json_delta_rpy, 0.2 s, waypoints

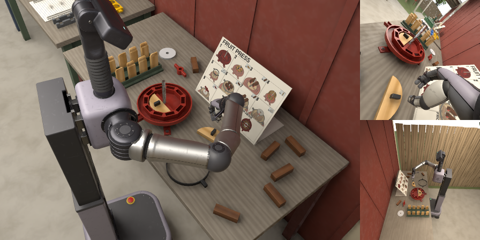R 475 12 139, -1 0 -100, -5 100 0, 27, tips 12 19 105, 19 59 106, 5 59 106, -9 34 55. Base. Camera -8 -820 1245, 23 60 -77, 93 -36 0

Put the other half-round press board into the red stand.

{"arm": {"position": {"x": 0.3, "y": -1.2, "z": -40.2}, "rotation": {"roll": 0.4, "pitch": -0.1, "yaw": 19.5}, "thumb": {"thumb_x": 0.2, "thumb_y": -0.1, "thumb_z": 0.0}, "index": {"index_x": 0.0, "index_y": 0.1, "index_z": 0.0}, "middle": {"middle_x": 0.0, "middle_y": 0.1, "middle_z": 0.0}, "ring": {"ring_x": 0.0, "ring_y": 0.0, "ring_z": 0.1}}, "base": {"forward": 1.0, "left": -0.6, "turn_left": 0.1}}
